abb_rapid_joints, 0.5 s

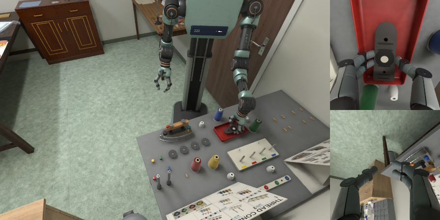R joints -15 8 138 0 -100 -64, 390 -278 189, 39 -11 -91, 36 93 5, 32, tips 0 -25 145, 12 24 147, -12 24 147. L joints 27 -3 61 -3 -88 27, 557 212 26, 0 0 -100, -90 -44 0, 42, tips 0 29 145, 12 -29 147, -12 -31 147. Torso joints 824. Base. Camera 1218 -188 942, -65 -6 -76, -8 100 0
T_ROB_R: MoveAbsJ [-15.2,8.3,138.1,0.4,-99.9,-64.1], vmax, fine, tool0;
T_ROB_R: g_MoveTo 32.2;
T_ROB_R: Set_thumb [0.0,-25.2,145.1];
T_ROB_R: Set_index [11.5,24.0,146.6];
T_ROB_R: Set_middle [-11.5,24.0,146.6];
T_ROB_L: MoveAbsJ [26.8,-3.0,61.4,-2.8,-88.2,27.5], vmax, fine, tool0;
T_ROB_L: g_MoveTo 41.8;
T_ROB_L: Set_thumb [0.0,29.1,145.0];
T_ROB_L: Set_index [11.5,-29.0,146.5];
T_ROB_L: Set_middle [-11.5,-30.6,146.8];
Set_torso [824.0];
Set_base [0.0,0.0,0.0];

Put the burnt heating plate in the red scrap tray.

T_ROB_R: MoveAbsJ [-15.1,8.3,138.0,0.4,-99.9,-64.1], vmax, fine, tool0;
T_ROB_R: g_MoveTo 32.3;
T_ROB_R: Set_thumb [0.0,-25.5,145.2];
T_ROB_R: Set_index [11.5,24.4,146.7];
T_ROB_R: Set_middle [-11.5,24.4,146.7];
T_ROB_L: MoveAbsJ [27.0,-3.1,61.1,-2.9,-88.0,27.5], vmax, fine, tool0;
T_ROB_L: g_MoveTo 27.1;
T_ROB_L: Set_thumb [0.0,-3.4,131.3];
T_ROB_L: Set_index [11.5,-3.0,138.5];
T_ROB_L: Set_middle [-11.5,-2.6,137.9];
Set_base [0.0,-0.2,0.0];
